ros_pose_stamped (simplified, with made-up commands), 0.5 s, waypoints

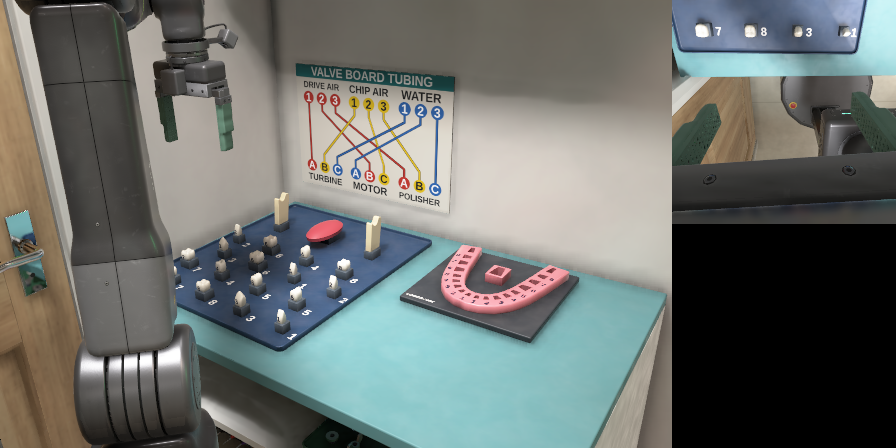R 392 247 334, 0 0 -100, 7 -100 0, 110. Base. Camera -256 -512 595, 73 55 -40, 59 -81 -4
pose: {position: {x: 0.3919, y: 0.2468, z: 0.3338}, orientation: {x: -0.999, y: -0.034, z: -0.001, w: 0.000}}
gripper: {position: 0.1100}
base: {forward: 0.0000, left: 0.0000, turn_left: 0.000}

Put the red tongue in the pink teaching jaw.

pose: {position: {x: 0.4971, y: 0.2548, z: 0.2841}, orientation: {x: -1.000, y: -0.020, z: 0.000, w: -0.001}}
gripper: {position: 0.0715}
base: {forward: 0.0001, left: 0.0000, turn_left: 0.000}
